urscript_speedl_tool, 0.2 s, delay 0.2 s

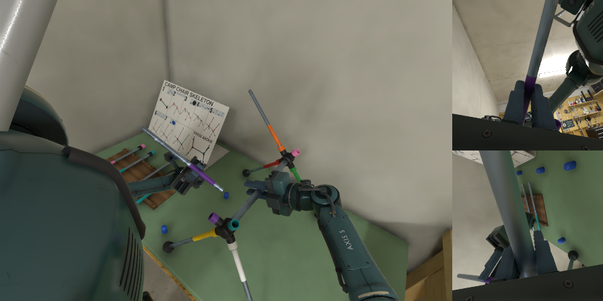R 109 462 422, -72 44 54, 35 90 -26, 18. L -45 387 402, 32 -77 -55, -50 36 -79, 11. Base. Camera 677, 5 61 79, 100 -8 0

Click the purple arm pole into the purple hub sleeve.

speedl(in_tool([0.000, 0.000, 0.000, 0.00, 0.00, 0.00]), a=5) # right
rq_move(255) # right
speedl(in_tool([0.027, 0.130, 0.074, -0.01, 0.00, -0.02]), a=5) # left
rq_move(255) # left
set_base([0.000, 0.000, 0.00])
